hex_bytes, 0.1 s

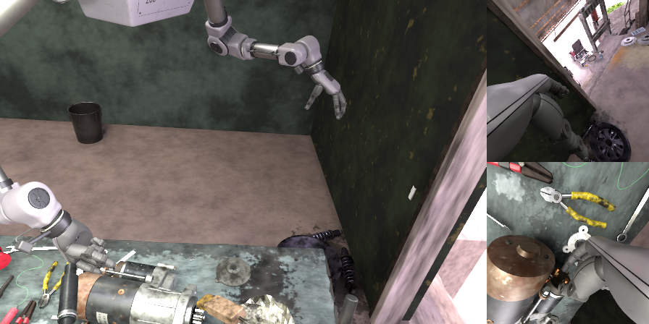R -262 667 533, 92 35 -20, -29 92 28, 11, tips 14 27 124, 22 63 126, 5 43 74, -11 40 66, -27 38 59. L 320 518 1136, 0 100 0, -89 0 46, 96, tips 15 12 123, 26 -105 124, 5 -106 125, -16 -106 122, -40 -102 103. Base. Camera 706, 4 55 83, 100 -7 0

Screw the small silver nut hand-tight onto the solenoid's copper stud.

7D67D57FF800800800EBE806812805800800800800800800800800800800800800800800800800800800000800800800800800800800800800800800800800800800800800800
